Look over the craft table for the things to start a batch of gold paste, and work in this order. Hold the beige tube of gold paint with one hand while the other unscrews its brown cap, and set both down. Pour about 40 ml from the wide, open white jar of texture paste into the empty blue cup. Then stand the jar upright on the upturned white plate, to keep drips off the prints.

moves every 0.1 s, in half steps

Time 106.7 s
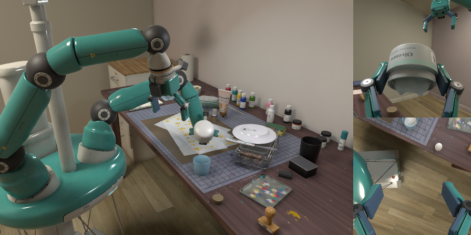C524 R495584442514597520582500443095e417544423 L524622487490450414401500511074e498586543

L486498502497500467500
L490496502497500479500
L496496499499500494500
L504496499500500512500
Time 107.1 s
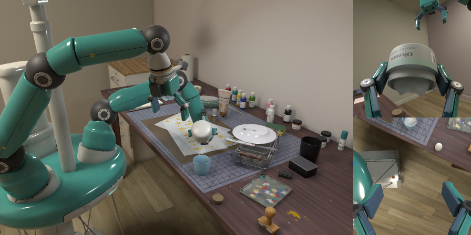C524 R495584442514597520582500443095e417544423 L523622487484450415401512511074e499587542

L510496500502500525500
L508496501503500521500
hold
hold
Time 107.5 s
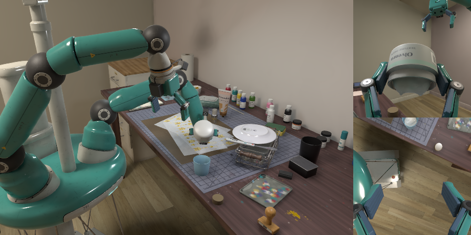C524 R494584442514597520582500443095e417544423 L524622487490450414401500512074e498586543

L498498500
hold
hold
hold
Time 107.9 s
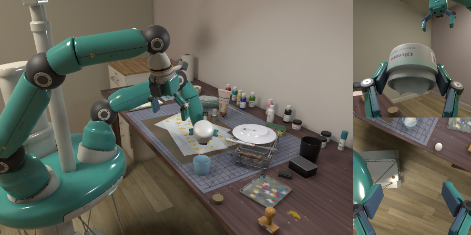C524 R495584442514597520582500443095e417544423 L524622487490450414401500512074e498586543

hold
hold
hold
hold
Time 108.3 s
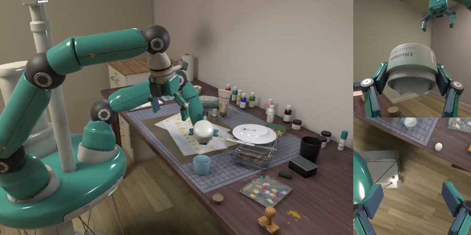C524 R495584442514597520582500443095e417544423 L524622487490450414401500512074e499586543

hold
hold
hold
L500498500502500500500
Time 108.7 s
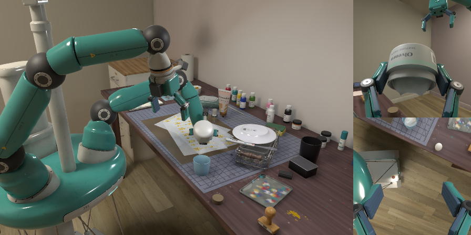C524 R495584442514597520582500443095e417544423 L524622487490450414401500512074e499586543

L498502498506500499500
L499508496512500498500
L499512494519500497500
L499516494525500498500
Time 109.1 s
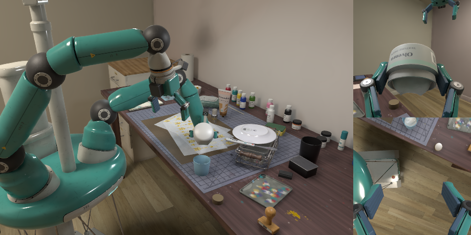C524 R495584442514597520582500443095e417544423 L524624486489460409401500512074e498584543

L497522491529500496500
L498524490531500497500
L498526490533500497500
L498526490533500497500
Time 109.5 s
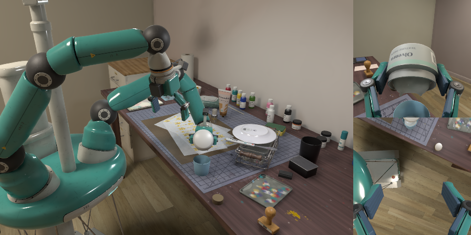C524 R495584442514597520582500443095e417544423 L524630484489482402401500512074e495579544

L498524490531500497500
L498520490527500496500
L497518491523500497500
L499512496516500498500
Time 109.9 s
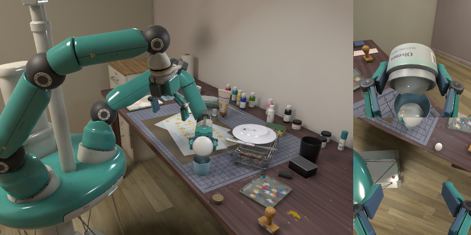C524 R495584442514597520582500443095e417544423 L524635482489500401401500511074e493574543

L498506498510500498500
hold
hold
hold
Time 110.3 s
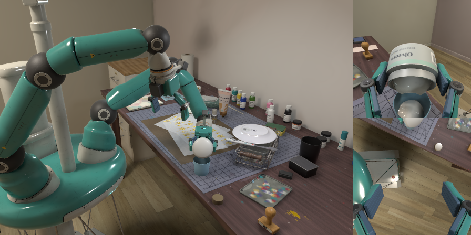C524 R495584442514597520582500443095e417544423 L524636481489504401401500511074e492573543

hold
hold
hold
hold
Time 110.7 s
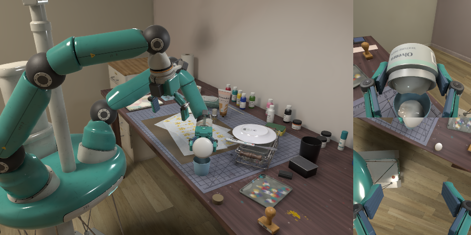C524 R495584442514597520582500443095e417544423 L524636481489503401401500511074e492573543

hold
hold
hold
L498498498506500501500
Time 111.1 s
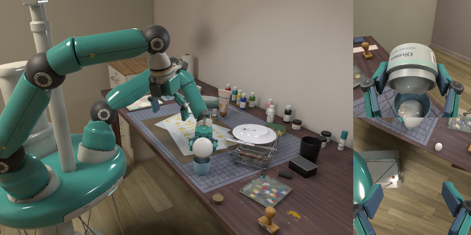C524 R495584442514597520582500443095e417544423 L524636481489504401401500511074e492573543

L499500496514500498500
L496498489525500498500
L494500487531500497500
L494498487535502495500
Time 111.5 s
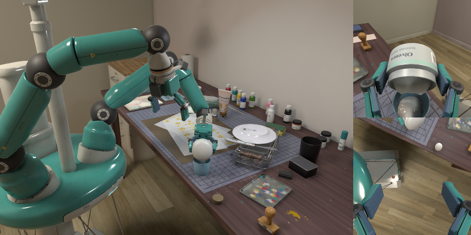C524 R494584442514597520582500443095e417544423 L523636479489522403401500511074e489566541

L496494487537504494500
L496486489537506494500
L493480491537506494500
L493472493537508494500
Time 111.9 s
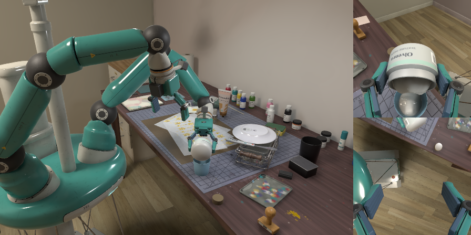C524 R495584442514597520582500443095e417544423 L522634477487549414401501516074e482555537

L493466493535512493500
L495462493534514491500
L497462495534514491500
L502464502534514491500
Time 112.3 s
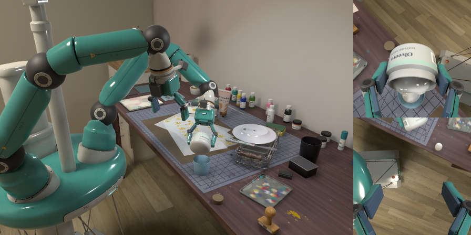C524 R495584442514597520582500443095e417544423 L521627476483570430403502526074e474547532

L510468512534514491500
L525476524534512491500
L539482536532512487500
L553492549531512484500
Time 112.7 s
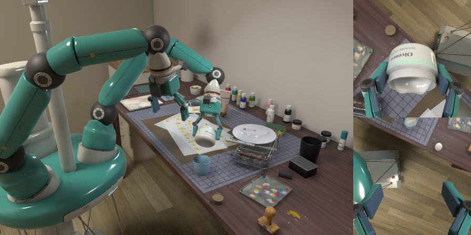C524 R495584442514597520582500443095e417544423 L528622481484586451406502535074e473545529

L566498559531512484500
L571502563533510483500
L571502565533510483500
L571502565531512482500
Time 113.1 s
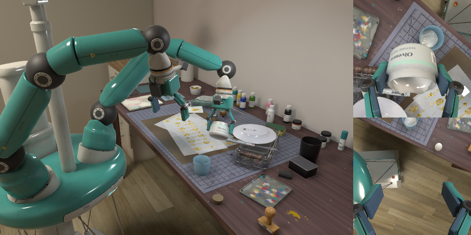C524 R494584442514597520582500443095e417544423 L543623495492596473410504543074e478549526

L571502565531512482500
L571502563533510481500
L571502563533512481500
L571500563533512481500
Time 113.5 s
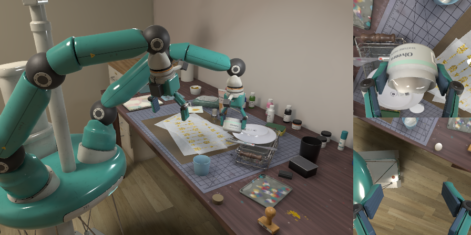C524 R494584442514597520582500443095e417544423 L558624508503600497415505552074e485555524

L571500565531512482500
L571500565531512482500
L573502566533512481500
L575502566533512481500
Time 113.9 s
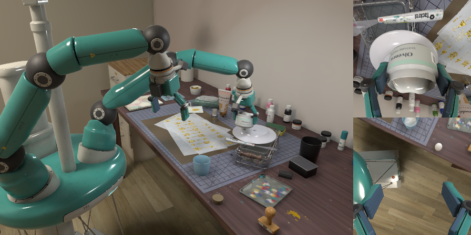C524 R495584442514597520582500443095e417544423 L574624522517597519419502559074e492563521

L571504563531512482500
L558516547522508487500
L540530530513506492500
L522534513
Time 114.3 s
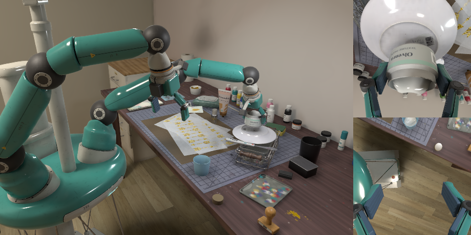C524 R495584442514597520582500443095e417544423 L585628531525592531423500563074e498572519

L511528506502502498500
L504514501
hold
hold
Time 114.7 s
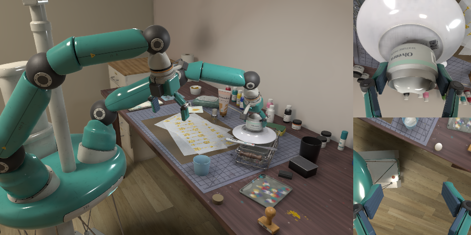C524 R495584442514597520582500443095e417544423 L586632531526591532423500564074e499575519

hold
L498498502
L498502502
L498504500
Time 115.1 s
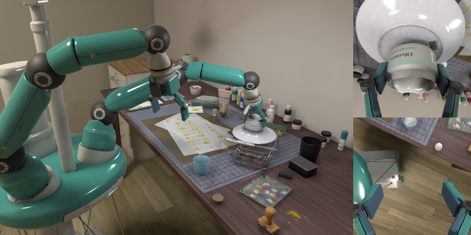C524 R495584442514597520582500443095e417544423 L586632531526591531423500564074e499575520

L498506500
L500504500
hold
hold
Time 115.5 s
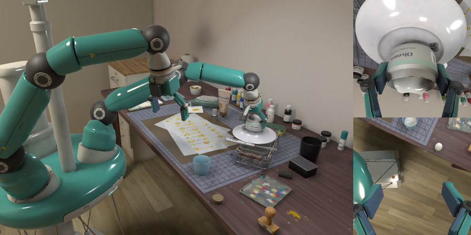C524 R494584442514597520582500443095e417544423 L586633531526591532423500564074e499575519

L498502502500500500518
hold
L500500502
hold
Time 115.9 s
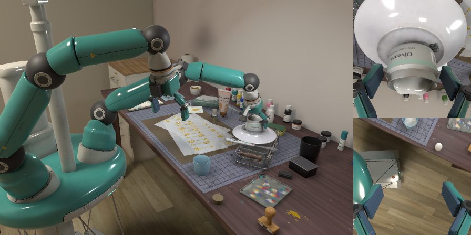C524 R495584442514597520582500443095e417544423 L586634531526591532423500564092e499575520

L498494500
L496486497
L493474493
L488456486
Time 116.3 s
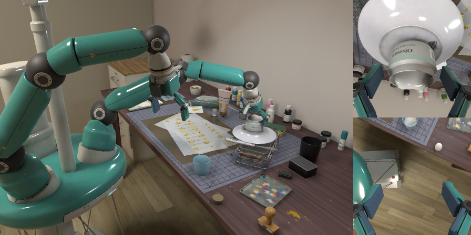C524 R495584442514597520582500443095e417544423 L585630530526591532423500564092e498574519

L481442481
L473434480
L462434484
L441440491
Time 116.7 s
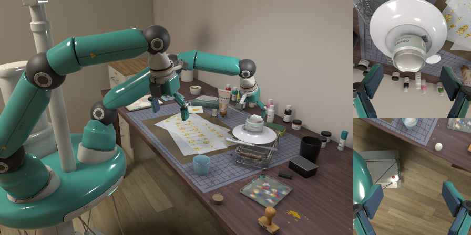C524 R495584442514597520582500443095e417544423 L578617526526591532423500564092e493565519

L417448500
L404452504
L404456506500500502503
L412462505
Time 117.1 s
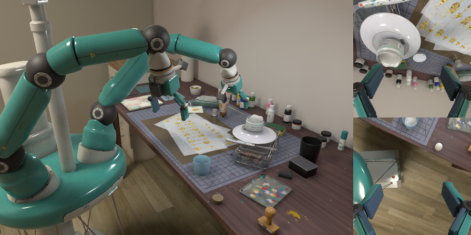C524 R494584442514597520582500443095e417545423 L559608526527591532423500564093e477547525

L422466504
L443474505
L465484503
L486492502
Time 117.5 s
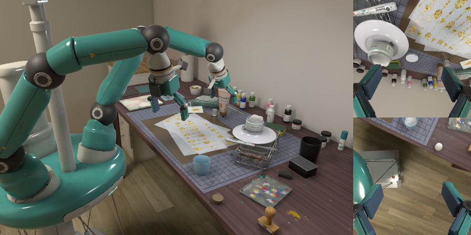C524 R494584442514597520582500443095e417544423 L548604527526591532423500564095e465540529

hold
hold
hold
hold
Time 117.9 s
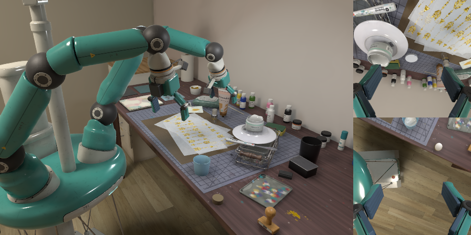C524 R494584442514597520582500443095e417544423 L548603527526591532423499564095e465540529

L498498500
hold
hold
hold
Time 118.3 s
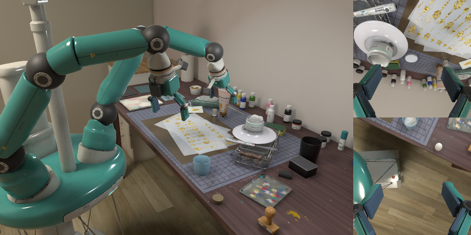C524 R494584442514597520582500443095e417544423 L548604527526591532423499564095e465540529

hold
hold
hold
hold
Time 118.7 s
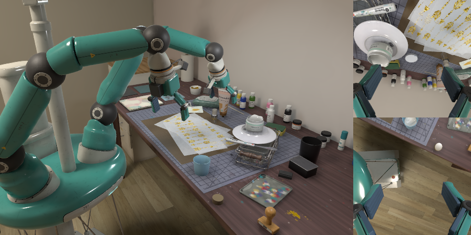C524 R494584442514597520582500443095e417544423 L548604527526591532423499564095e465540529

hold
hold
hold
hold
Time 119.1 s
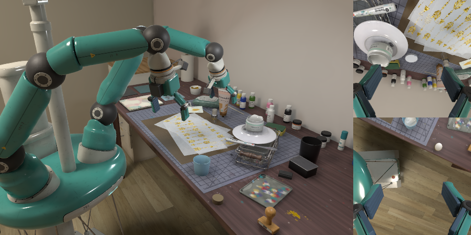C524 R495584442514597520582500443095e417544423 L548604527526591532423499564095e465540529

done
